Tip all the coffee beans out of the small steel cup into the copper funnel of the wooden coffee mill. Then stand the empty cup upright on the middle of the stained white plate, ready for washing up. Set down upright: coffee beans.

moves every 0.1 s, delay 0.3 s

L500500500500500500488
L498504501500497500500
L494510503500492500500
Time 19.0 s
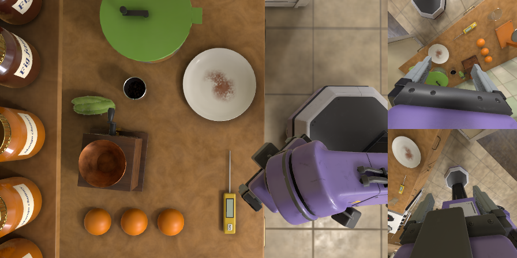C588 R601677317500600500571500570094e672666311 L534672237500600500429500430094e607659234

L488521507499484499500
L480532512498475498500
L474543516498466497500
L469551519498460496500e475517525
L467555520498456495500e470520523
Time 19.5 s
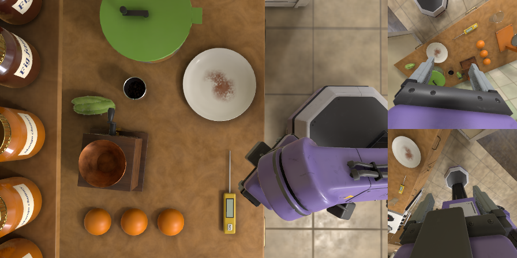C588 R601677317500600500571500570094e672666311 L532676238500600500436500423082e607659236

L466556520498454494500e467522519
L466556520499454493500e464523512
L467556520500454493500e463523508
L468555521502454492500e463524504
L468555522503454492500
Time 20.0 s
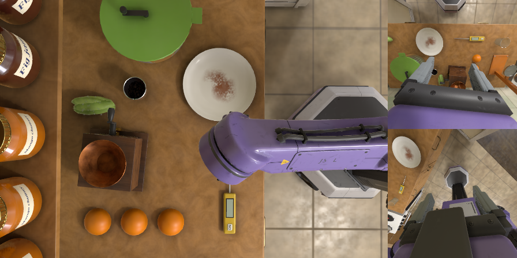C588 R601677317500600500571500570094e672666311 L520696246508600499488500401082e597666244

L469554522504454492500
L469553522506455491500
L470551523508455491500
L469549523510455491500
L470548523512455492500e477524498
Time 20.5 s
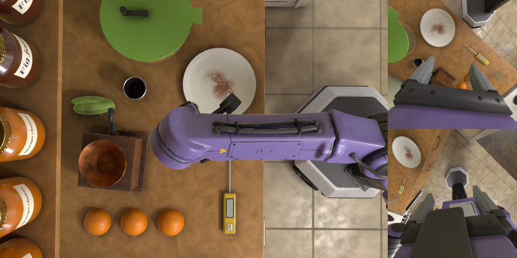C588 R601677317500600500571500570094e672666311 L507718255517598509549499413082e582676246

L469547523514456493500
L470546522515456494500
L470544522517456496500
L470541521519457498500e497511510
L470539520521458500500e501509513
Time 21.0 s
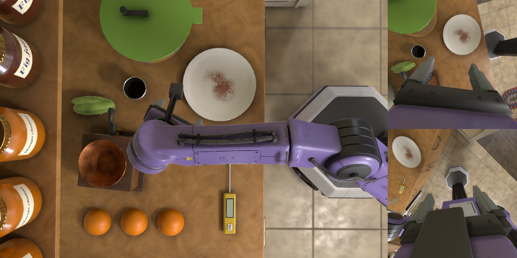C588 R601677317500600500571500570094e672666311 L495739264516593534591500458082e571685244

L470536519522459502500e504507515
L471535517523459505500e506505516
L472532515524460508500e509503517
L474530512524461511500e509503517
L476526510524462514500e509503516
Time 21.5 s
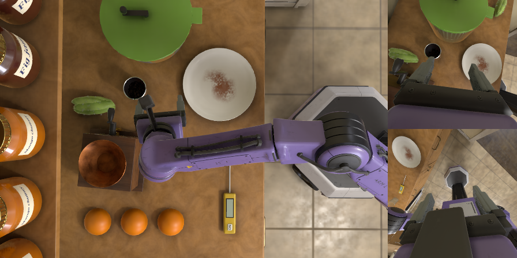C588 R601677317500600500571500570094e672666311 L483755272491579560599500515082e569690247

L478522507523464516500e508505515
L483518504520468516500e505505511
L487514502515475514500e501503504
L492509500510483510500e499501499
Le498500498
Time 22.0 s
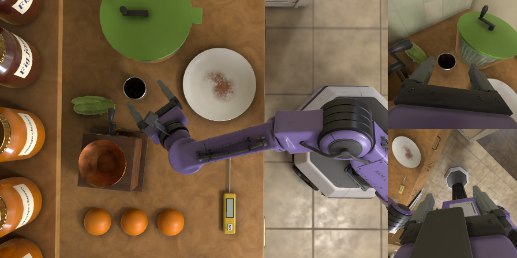C588 R601677317500600500571500570094e672666311 L473766277447552567579500562082e572692253

L499501499502496503500
hold
L501500500500499501500
L500500501
hold
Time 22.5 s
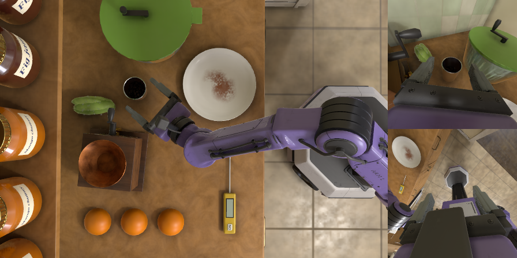C588 R601677317500600500571500570094e672666311 L470769277430538560565500576082e572693254

hold
L497508503e494503494
L494516507e488509491
L487527512e481519489
L482533517e478527489
